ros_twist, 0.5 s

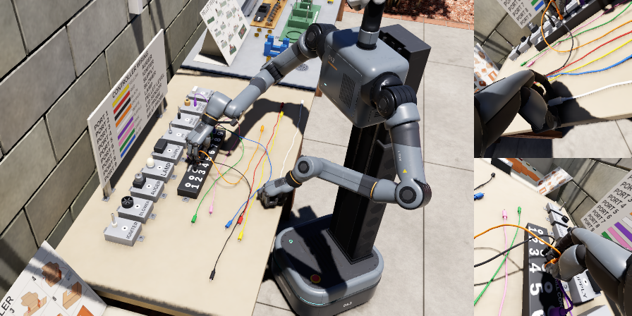R 597 -156 68, 11 9 -99, 93 35 13, 2, tips 17 36 122, 24 55 125, 6 54 124, -14 43 56. L 410 103 -1, 2 -1 -100, -93 36 -2, 9, tips 17 -29 107, 26 -65 109, 6 -44 75, -13 -40 66. Base. Camera 1090 1214 1361, -32 -67 -66, -91 41 3

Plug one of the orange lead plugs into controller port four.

right_twist: {linear: {x: -0.002, y: -0.001, z: -0.019}, angular: {x: 0.00, y: 0.00, z: 0.00}}
right_gripper: {position: 0.000}
right_thumb: {thumb_x: 0.000, thumb_y: 0.000, thumb_z: 0.000}
right_index: {index_x: 0.000, index_y: 0.000, index_z: 0.000}
right_middle: {middle_x: 0.000, middle_y: 0.000, middle_z: 0.000}
right_ring: {ring_x: 0.000, ring_y: 0.000, ring_z: 0.000}
left_twist: {linear: {x: 0.000, y: 0.000, z: 0.000}, angular: {x: 0.00, y: 0.00, z: 0.00}}
left_gripper: {position: 0.010}
left_thumb: {thumb_x: 0.000, thumb_y: 0.000, thumb_z: 0.000}
left_index: {index_x: 0.000, index_y: 0.000, index_z: 0.000}
left_middle: {middle_x: 0.000, middle_y: 0.000, middle_z: 0.000}
left_ring: {ring_x: 0.000, ring_y: 0.000, ring_z: 0.000}
cmd_vel: {linear: {x: 0.000, y: 0.000}, angular: {z: 0.000}}
